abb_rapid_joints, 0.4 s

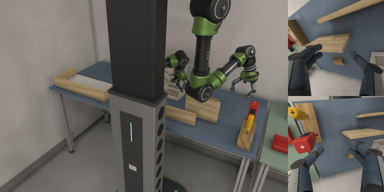R joints 24 -6 122 -26 -103 -123, 376 -377 260, 0 21 -98, 0 98 21, 61, tips 0 -39 145, 12 39 147, -12 39 147. L joints -44 -5 107 -22 -98 -65, 380 -57 186, 9 -42 -90, 36 86 -37, 69, tips 0 44 146, 12 -43 147, -12 -43 147. Torso joints 772. Base. Camera -880 -494 905, 74 45 -50, 51 -86 -1
T_ROB_R: MoveAbsJ [24.3,-5.8,121.9,-25.9,-102.6,-122.9], vmax, fine, tool0;
T_ROB_R: g_MoveTo 60.8;
T_ROB_R: Set_thumb [0.0,-39.3,145.3];
T_ROB_R: Set_index [11.5,38.6,146.7];
T_ROB_R: Set_middle [-11.5,38.6,146.7];
T_ROB_L: MoveAbsJ [-44.0,-4.6,106.9,-22.2,-97.8,-65.2], vmax, fine, tool0;
T_ROB_L: g_MoveTo 69.4;
T_ROB_L: Set_thumb [0.0,43.8,145.8];
T_ROB_L: Set_index [11.5,-42.7,146.7];
T_ROB_L: Set_middle [-11.5,-42.5,146.9];
Set_torso [772.4];
Set_base [0.0,0.0,0.0];

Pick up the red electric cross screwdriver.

T_ROB_R: MoveAbsJ [30.4,-4.9,120.4,-33.6,-91.7,-130.4], vmax, fine, tool0;
T_ROB_R: g_MoveTo 62.0;
T_ROB_R: Set_thumb [0.0,-39.9,145.3];
T_ROB_R: Set_index [11.5,39.3,146.8];
T_ROB_R: Set_middle [-11.5,39.3,146.7];
T_ROB_L: MoveAbsJ [-43.9,-4.6,106.9,-22.2,-97.9,-65.2], vmax, fine, tool0;
T_ROB_L: g_MoveTo 69.9;
T_ROB_L: Set_thumb [0.0,43.7,145.8];
T_ROB_L: Set_index [11.5,-42.6,146.5];
T_ROB_L: Set_middle [-11.5,-42.9,147.0];
Set_base [0.0,0.2,0.0];
